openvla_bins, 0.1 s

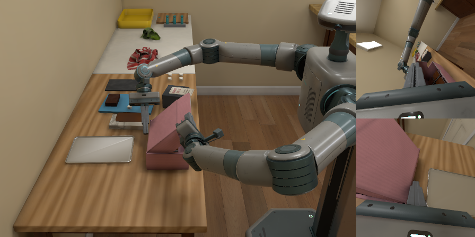R -135 54 1539, 7 97 -25, -100 5 -7, 0. L 39 -4 1340, -7 -46 89, 60 69 41, 2. Base. Camera 1708, -1 -86 -51

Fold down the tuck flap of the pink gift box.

128 128 128 128 128 128 0 130 130 129 128 120 141 6 128 128 128
